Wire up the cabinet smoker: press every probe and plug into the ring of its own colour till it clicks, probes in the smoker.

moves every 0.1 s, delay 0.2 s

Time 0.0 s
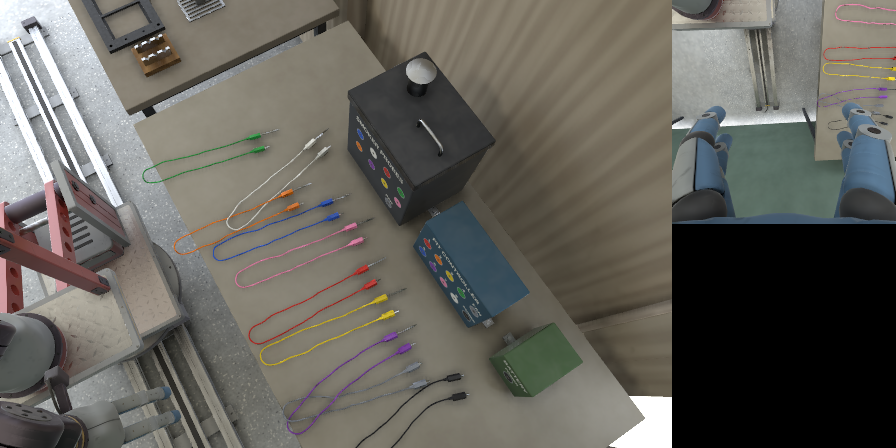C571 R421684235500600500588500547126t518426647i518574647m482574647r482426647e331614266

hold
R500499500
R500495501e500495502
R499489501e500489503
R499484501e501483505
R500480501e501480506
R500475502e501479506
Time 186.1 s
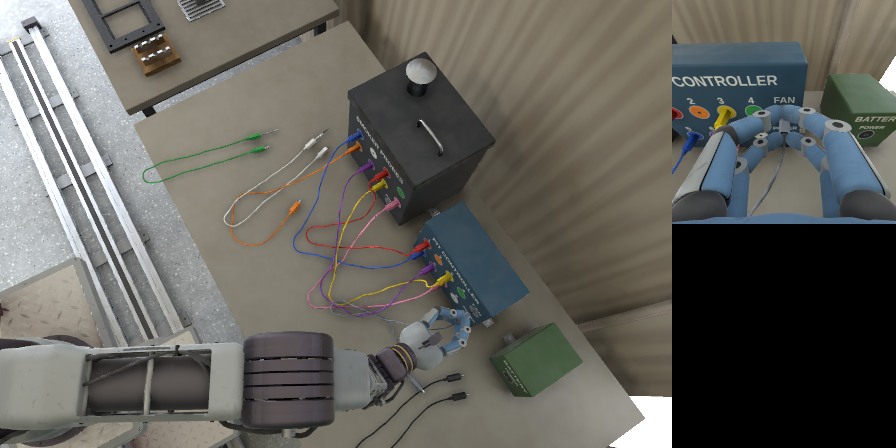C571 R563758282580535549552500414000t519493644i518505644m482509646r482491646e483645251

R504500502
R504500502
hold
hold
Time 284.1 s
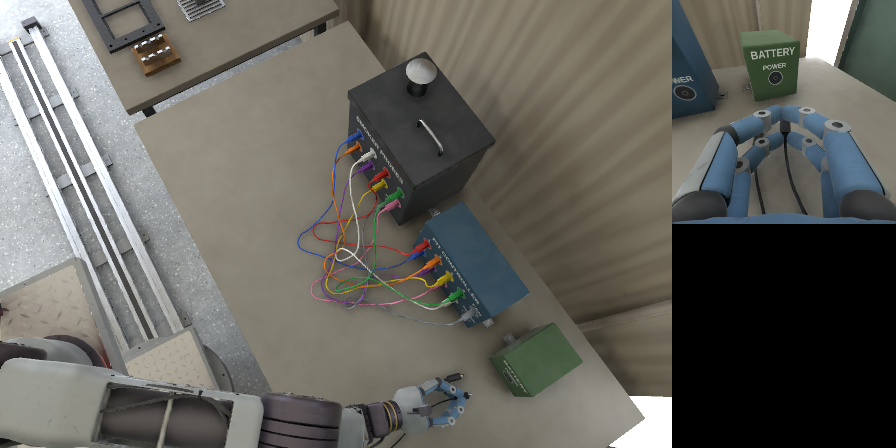C571 R563774243591534525526500403000t519493644i518505644m482510646r482492646e484658230

R530493501500485500500
R535511503500489500500
R526523503500494501500
R513524502
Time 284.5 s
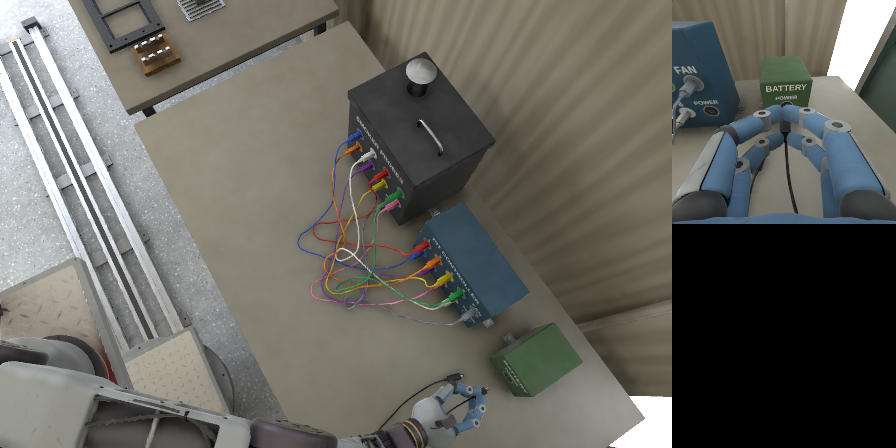C571 R573766245583534545548500412000t519493644i518505644m482510646r482492646e483660225

R504516501
hold
R500500500
hold
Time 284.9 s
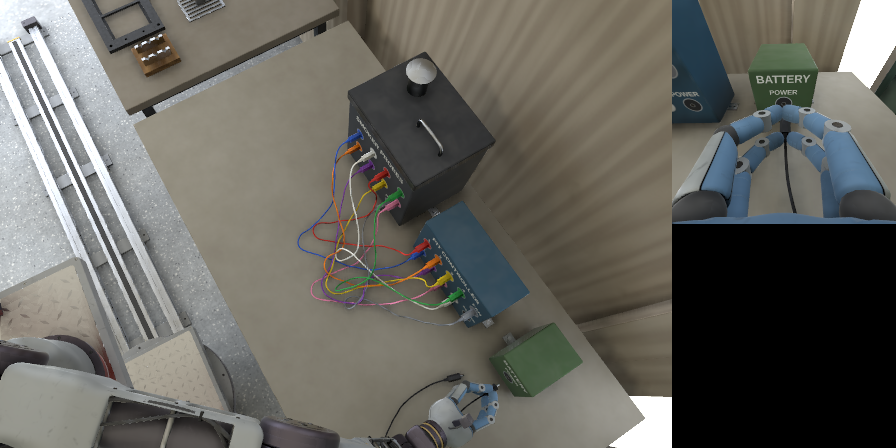C571 R578774246581535548551500414000t519493644i518505644m482510646r482492646e483669225

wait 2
R502500502
R505500504500499500500
R507500505
R507500504
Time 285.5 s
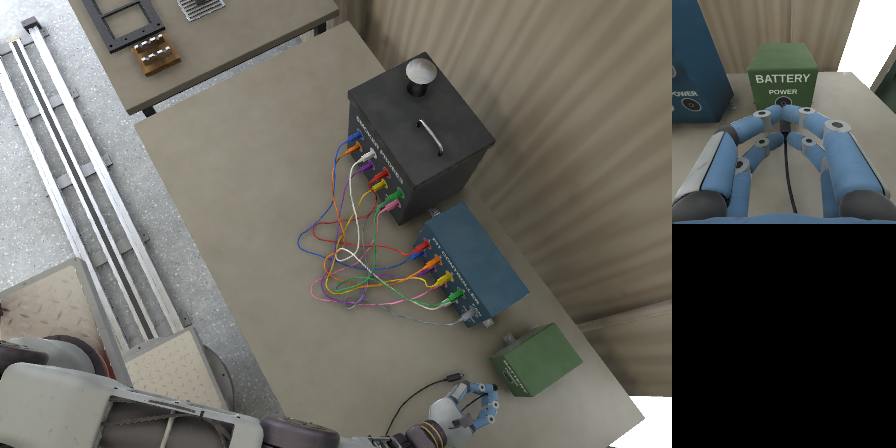C571 R578774246581535547551500414000t519493644i518505644m482510646r482492646e483669226

R506500505
R505500504
R505500504
R504500503
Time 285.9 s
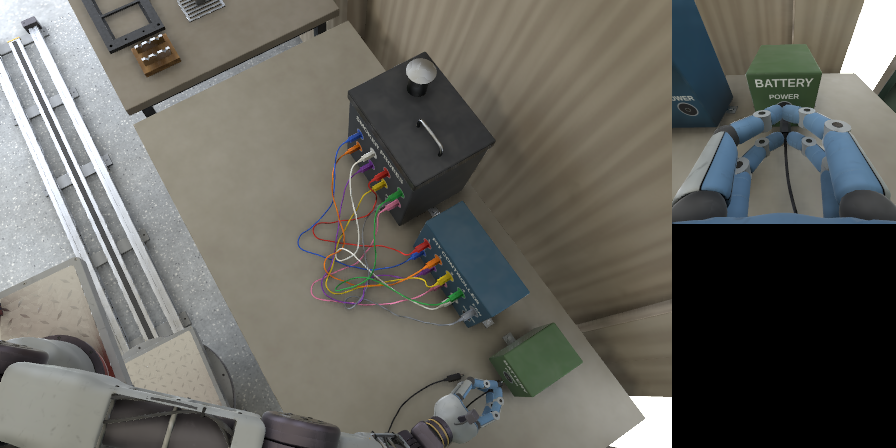C571 R581774248580535548551500414000t519493644i518505644m482510646r482492646e484671227

R504500502
R504499501
R504500502
R503500502
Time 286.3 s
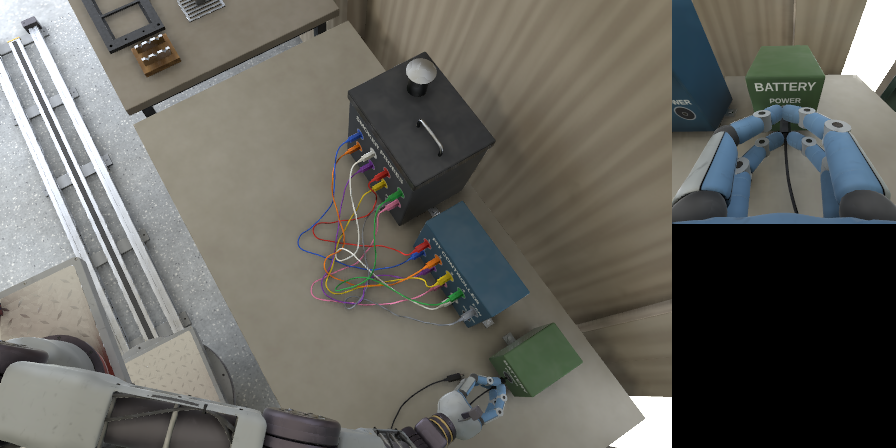C571 R583774249580535548551500414000t519493644i518505644m482510646r482492646e484672228

R503500502
hold
hold
hold
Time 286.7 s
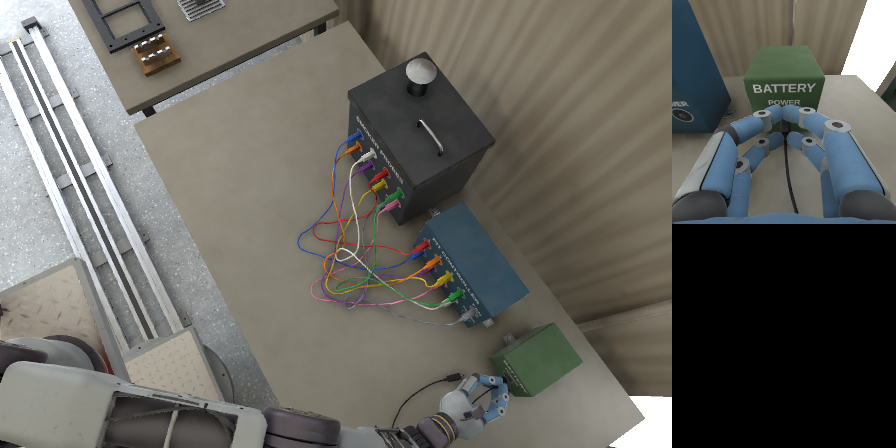C571 R584774249580535548551500414000t519493644i518505644m482510646r482492646e484672228

hold
hold
R502499501500500499500
hold
hold
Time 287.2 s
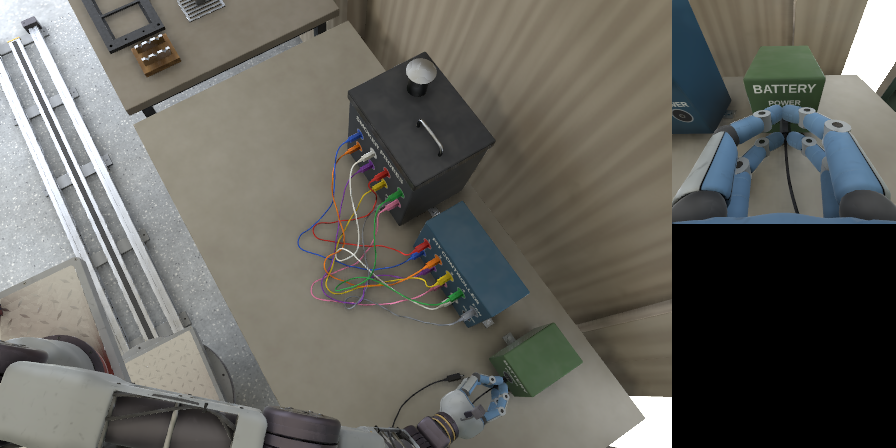C571 R584774250580535548551500414000t519493644i518505644m482510646r482492646e484672229

R505499503
R508499505
R511499507
R512498507
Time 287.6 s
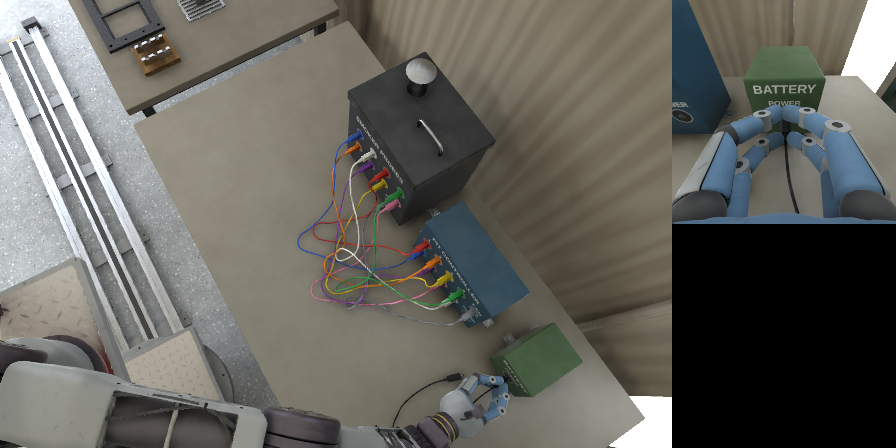C571 R584774250580535548551500414000t519493644i518505644m482511646r482492646e484672229

hold
R508499505
hold
hold
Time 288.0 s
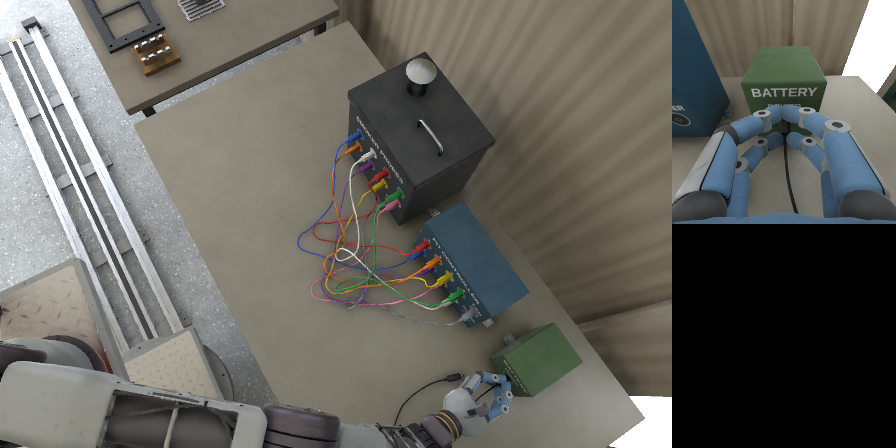C571 R585774250580536548551500414000t519493644i518505644m482510646r482491646e484672229

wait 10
R503500502t500504498i500494497m500489495r500512495
R498499499t500498500i500502500m500497498r500503498
R493497496t500489501i500513502m500507500r500491500
R487493492t500485502i500518503m500512501r500485501
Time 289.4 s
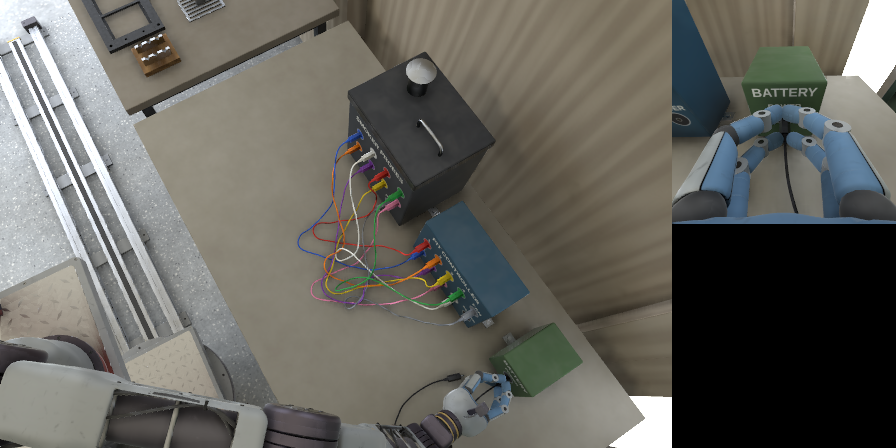C571 R585774250580535548551500414000t519492645i518505644m482511646r482492646e484672229

R478487489500503500500m500513502r500485502
R472482490500507500500
R466480498500510500500m500503500
R463483507501513500500m500501500r500499500
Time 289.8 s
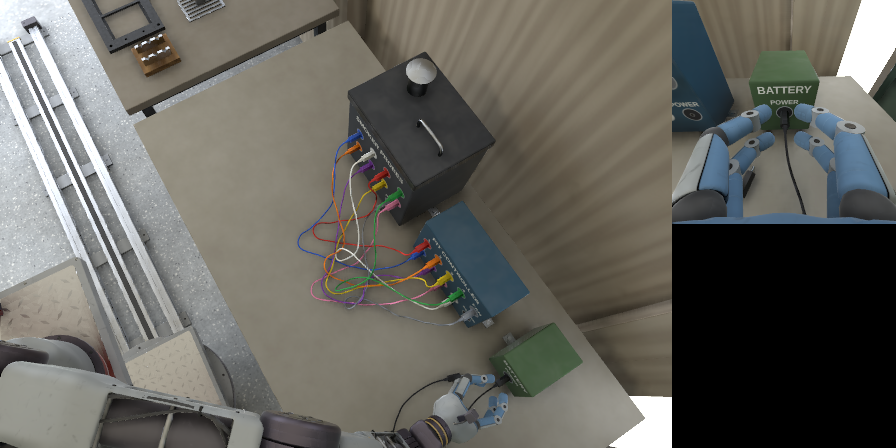C571 R577769246583535544547500412028t519478646i518522647m482522647r482478647e483662227

R464493517501514499500
R469507521500514500500
R482523517499511500500
R495533510500508500500
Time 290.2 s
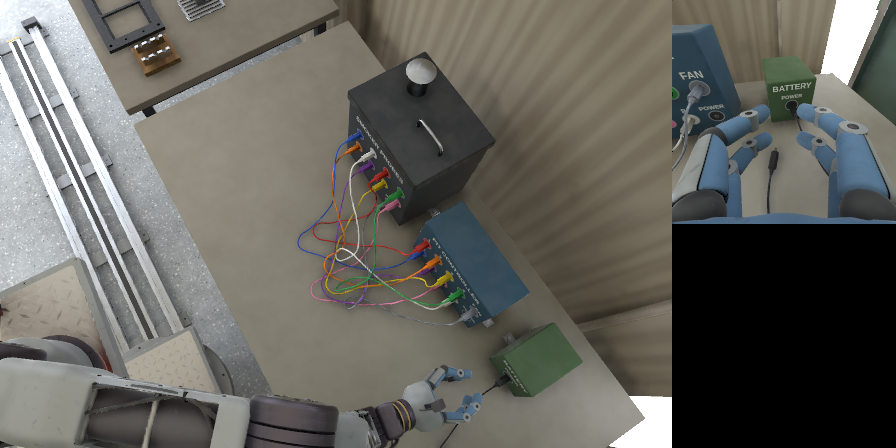C571 R562766251590534527529500404029t519477647i518523647m482523647r482477647e484652237

R502533504
R503524502
R502513500
hold
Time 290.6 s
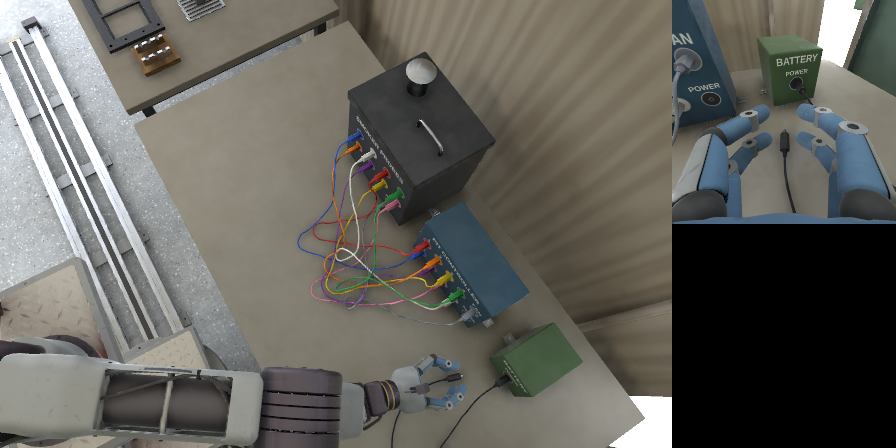C571 R561778254592534520522500402029t519477647i518523647m482523647r482477647e486663242

hold
hold
R499504500500501500500t500502500i500498500m500498500r500502500
R498509500t500505500i500495500m500495500r500505500
R498512500t500505500i500495500m500495500r500505500
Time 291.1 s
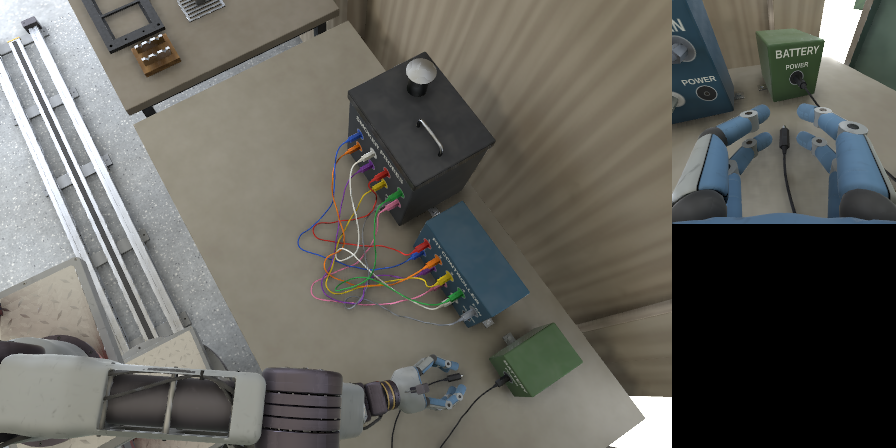C571 R561779254592534520522500402029t519477647i518523647m482523647r482477647e486665242

R499511499t500505500i500495500m500495500r500505500
R500509499t500503499i500495498m500495498r500505498
R500507500t500501500i500498500m500499500r500501500
Rt500502499i500497499m500497499r500503499
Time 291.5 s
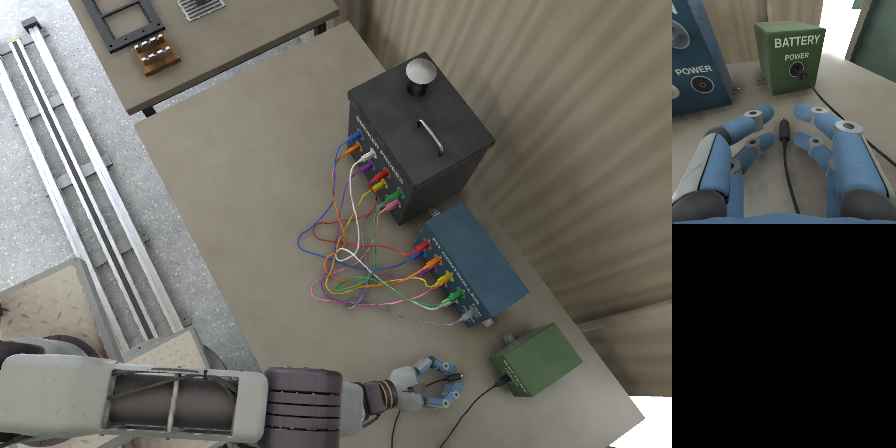C571 R561784254592534520521500402018t519483647i518517647m482517647r482483647e486669242

Rt500505499i500493498m500493498r500507498
Rt500502501i500499501m500499501r500501501
R501500500t500503501i500497501m500498501r500502501
Rt500503501i500498502m500498502r500501502
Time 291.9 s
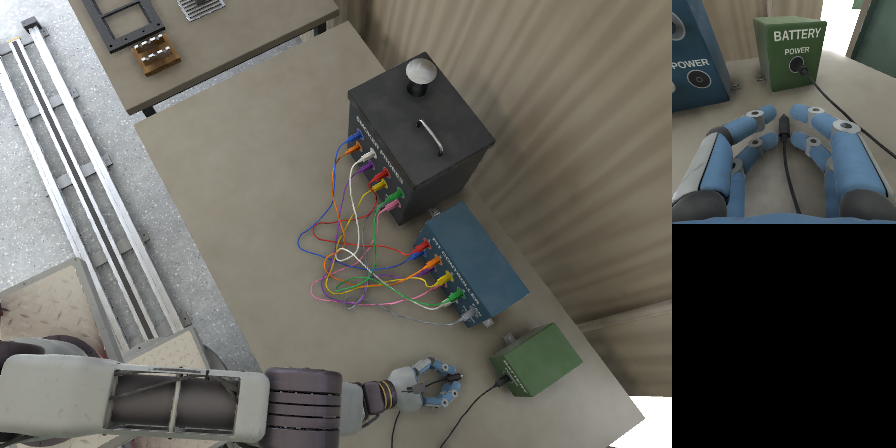C571 R561785254592534520521500402009t519487646i518512645m482513645r482488645e486670242

Rt500505500i500496500m500496500r500504500
Rt500505500i500495500m500495500r500505500
Rt500505500i500494500m500494500r500506500
Rt500505500i500495500r500505500
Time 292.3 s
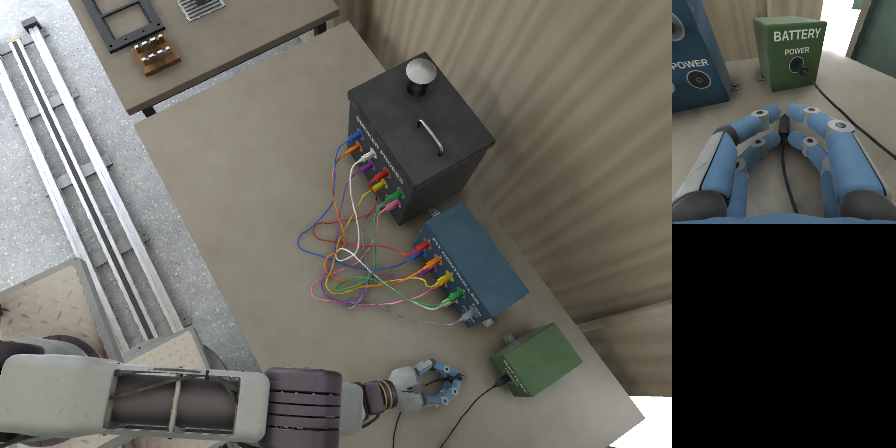C571 R561785254592534520521500402003t519491647i518510647m482511647r482489647e486670242

R500501500t500502499i500497498m500496498r500504498
R500501500t500507497i500490495m500489495r500511495
Rt500510495i500485493m500484493r500516493
Rt500511496m500484493r500517493
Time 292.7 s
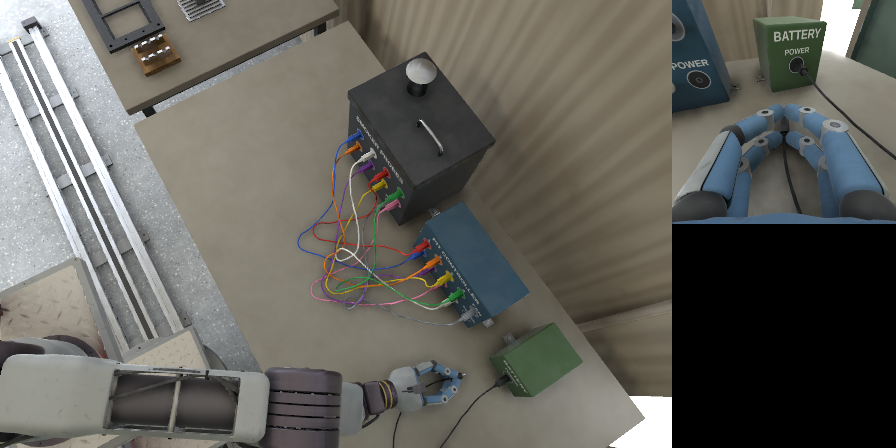C571 R561785254592534520521500402000t519494647i518507647m482509647r482490647e486670242

R500499500i500485494
R499489500t500510495
R497476499i500485493
R497462499500498500500
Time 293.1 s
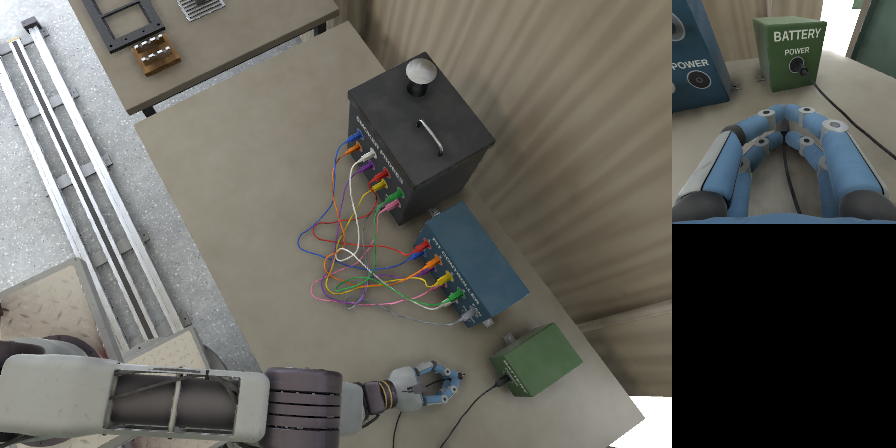C571 R561783254592534520521500402000t519495647i518506647m482509647r482491647e486668242

R499453500500495500500
R500448501500491500500
R500448506500488500500
R500459521500486500500
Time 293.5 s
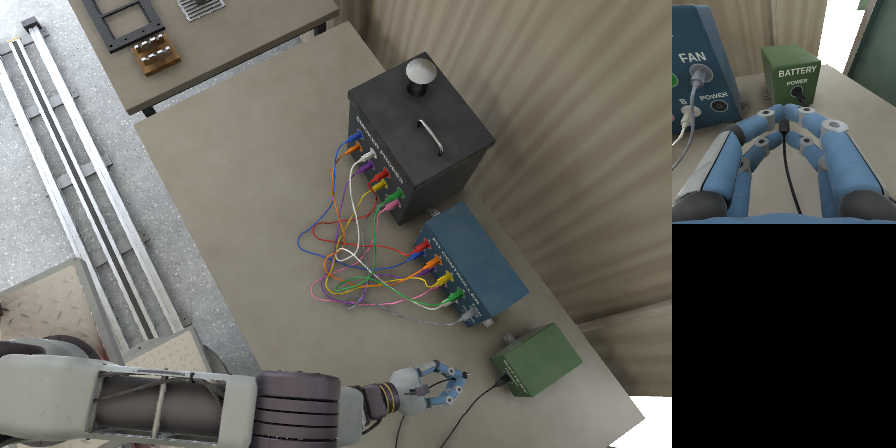C571 R560765254590534526528500404000t519495647i518506647m482509647r482491647e484650239

R500474537500485500500
R500498543500487500500
R501519539500489500500
R502538526
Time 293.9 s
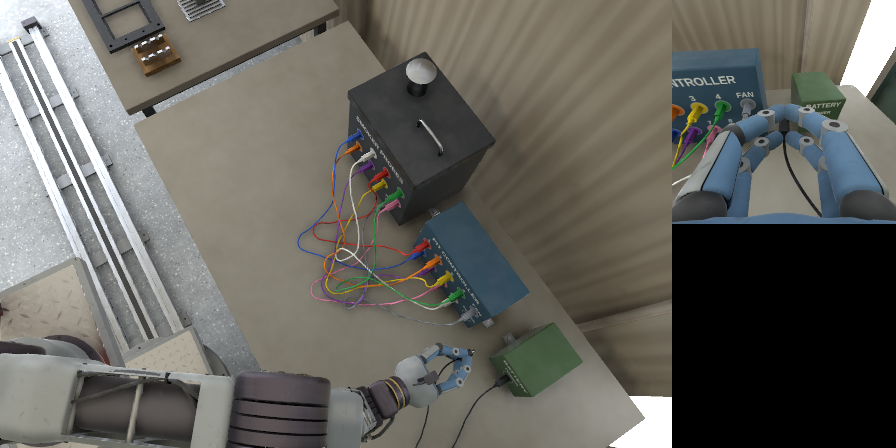C571 R560753267583534543546500411000t519495646i518506647m482509647r482491647e482640242

R502544511
R502540503
R501530502
R499516504
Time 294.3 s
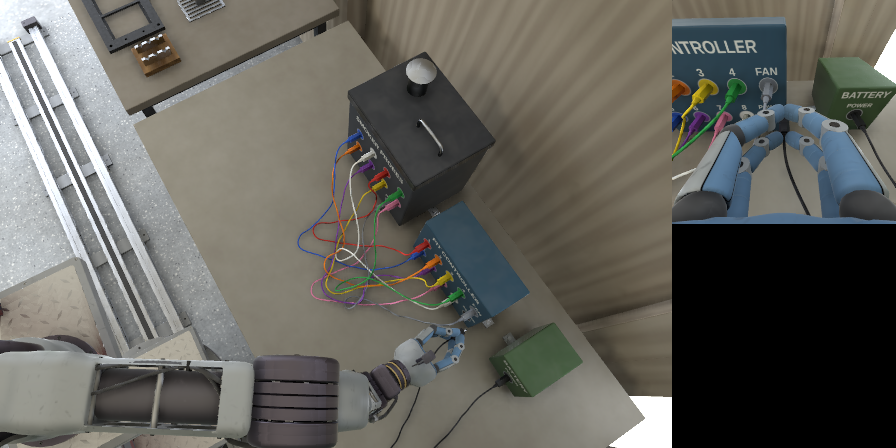C571 R560770275581535548551500414000t519495646i518506647m482509647r482491647e485657245

R497506506
R496500507
R495500507
R495499508
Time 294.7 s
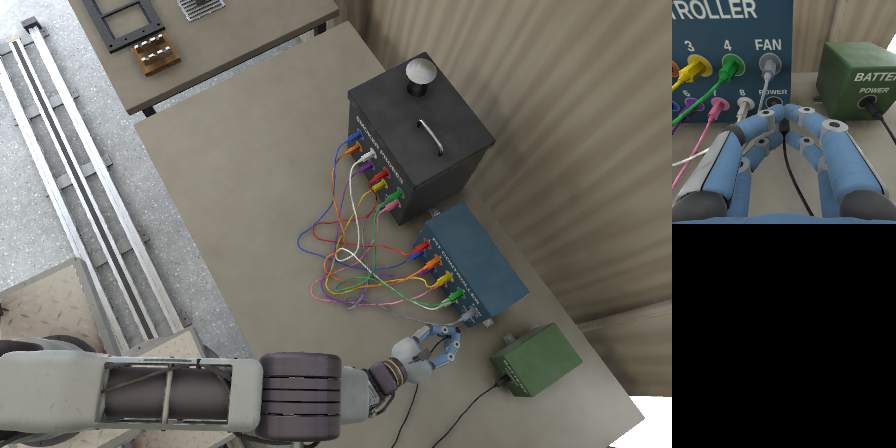C571 R559774277581535547551500414000t519495646i518506647m482509647r482491647e486661247

R496500508
hold
hold
R499500500
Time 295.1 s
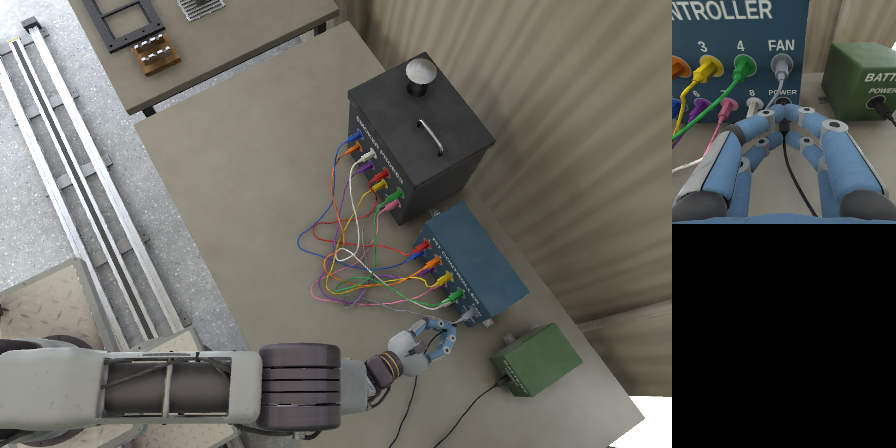C571 R558774280581534547551500414000t519495646i518506647m482509647r482491647e486660249

hold
hold
R503500501
R506500503
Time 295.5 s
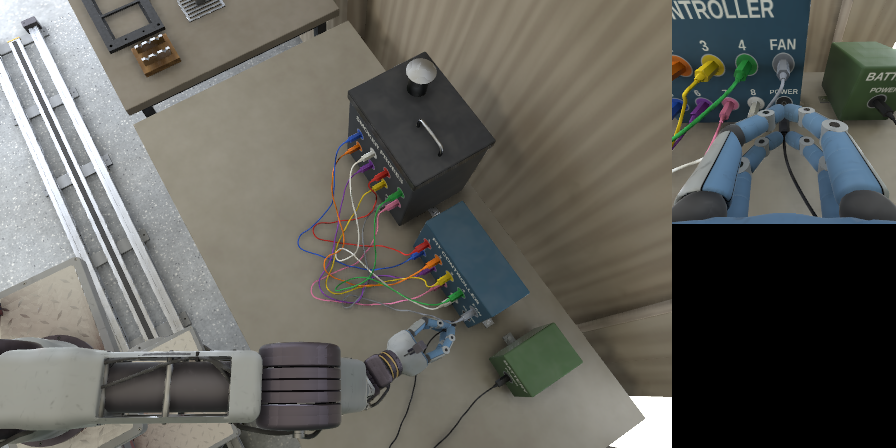C571 R558774280581535547551500414000t519495646i518506647m482509647r482491647e486660249

R507500504
R506499504
R506499503
R506499503
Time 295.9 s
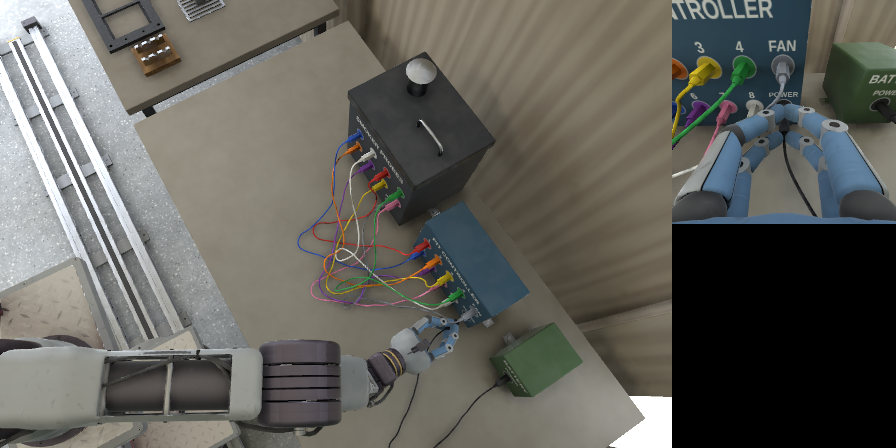C571 R560774281581535548551500414000t519495646i518506647m482509647r482491647e486661250

R506500503
R505500503
R504500502
R503500502
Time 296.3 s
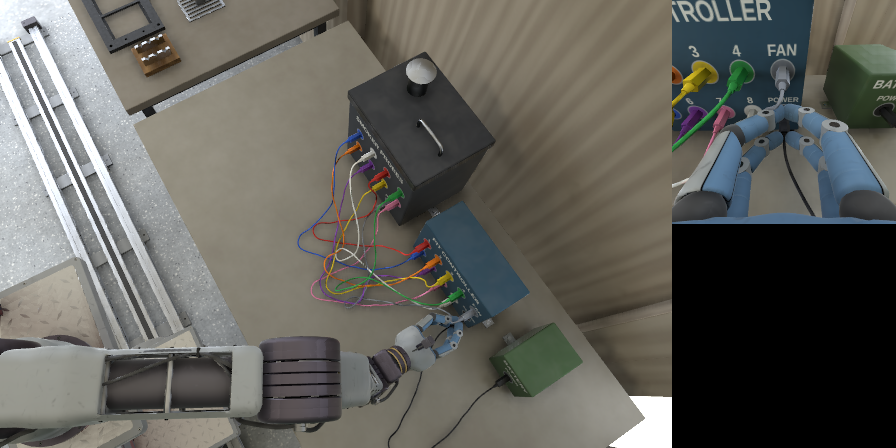C571 R563774282581535548551500414000t519495646i518506647m482509647r482491647e486661251

R503500502
R504499502
R504499502
hold
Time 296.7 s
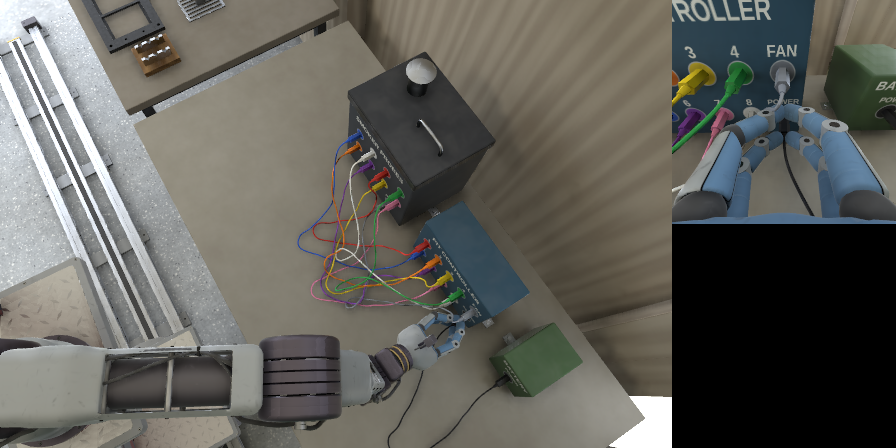C571 R563774283581535547551500414000t519495646i518506647m482509647r482491647e486661252

hold
R507499503
R510499506
R512498507
R513497507
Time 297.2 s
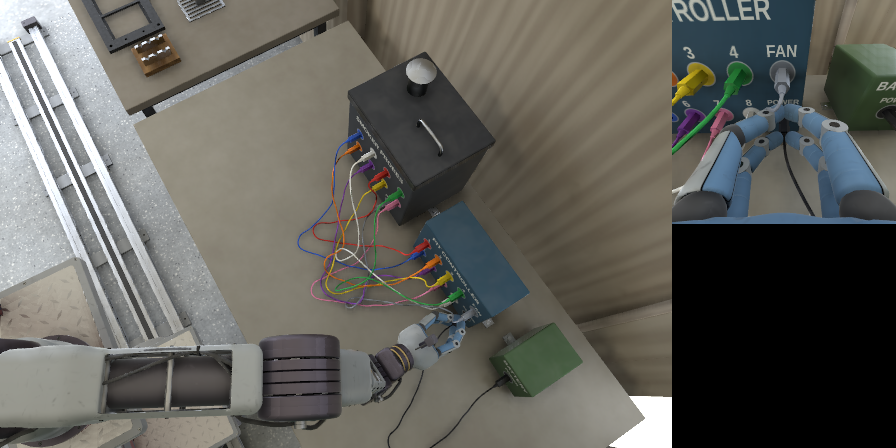C571 R564775283581535547551500414000t519495646i518506647m482509647r482491647e486662252

R512498506
Rm500484493
Rm500484493
hold
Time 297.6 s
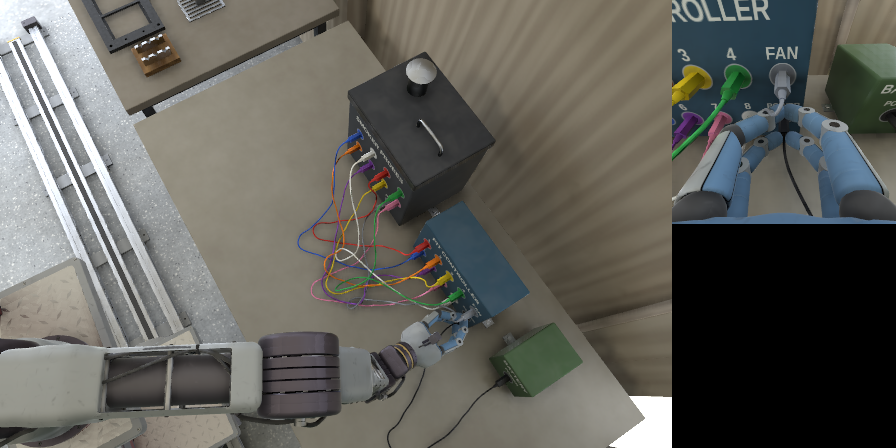C571 R565774284580536547551500414000t519495646i518506647m482508647r482491647e486661253

R509498505t500509496r500516493
R504499502t500501498i500495496m500494496r500507496
R498499499t500484500i500513499m500511499r500490499
R491496495t500474500i500526500m500523500r500478500
R483491490t500473500i500526501m500525500r500475500
R477481485t500479500m500517501r500483501
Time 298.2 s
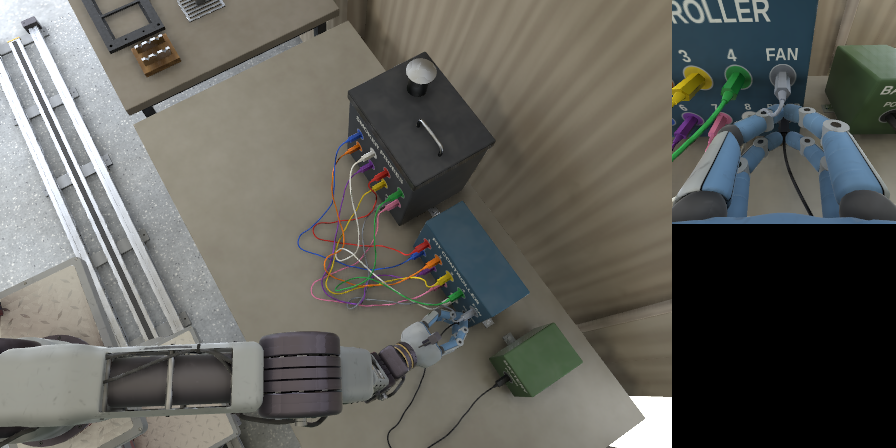C571 R564774284581535548551500414007t519487646i518510645m482512646r482488646e486661252

R471473483t500487499r500493500
R469466482m500502500
R471466483
R476471486t500501500
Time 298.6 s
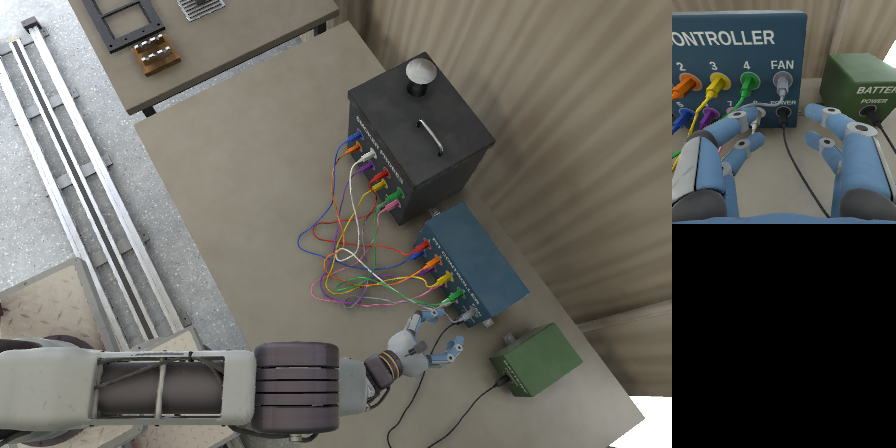C571 R554765277581535547550500414055t518461646i518532647m482533647r482467647e484648246

R482479489t500506501
R491489494t500507501
hold
R500500500
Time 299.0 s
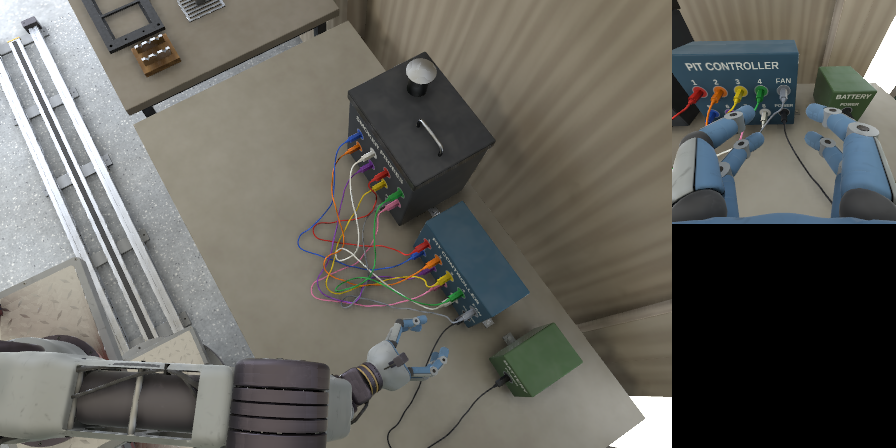C571 R544753272581535547550500414054t518463646i518533647m482533647r482467647e481637242

hold
hold
hold
hold
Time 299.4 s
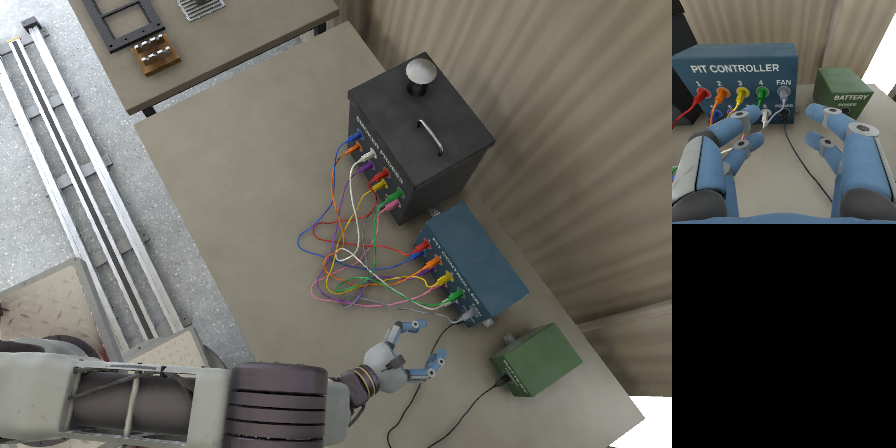C571 R544753271581535547551500414050t518467647i518533647m482533647r482467647e481637242

hold
hold
hold
hold
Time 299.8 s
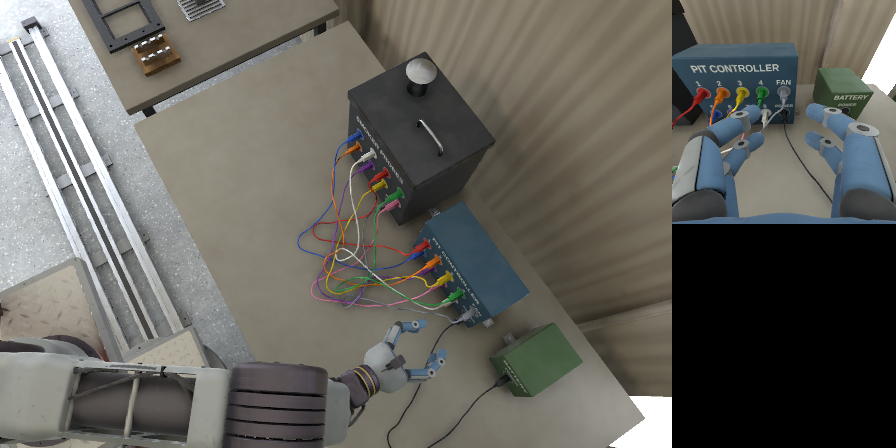C571 R544753271581535547551500414050t518467647i518533647m482533647r482467647e481637242

hold
hold
hold
hold
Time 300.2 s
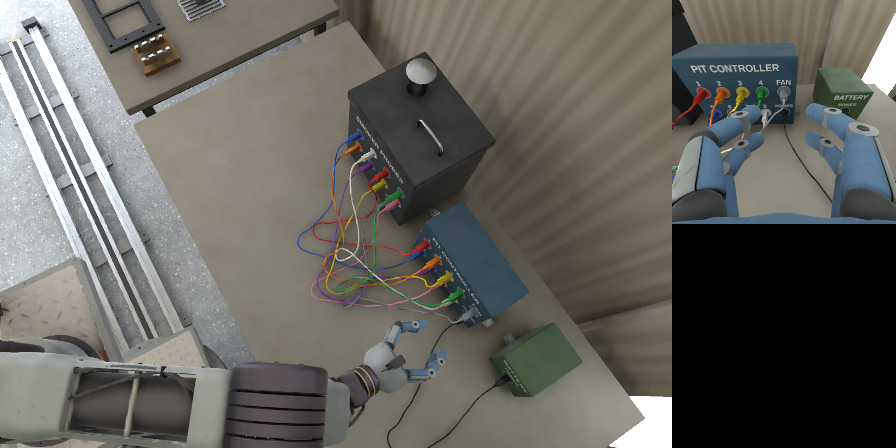C571 R544753271581535547551500414050t518467647i518533647m482533647r482467647e481637242

done
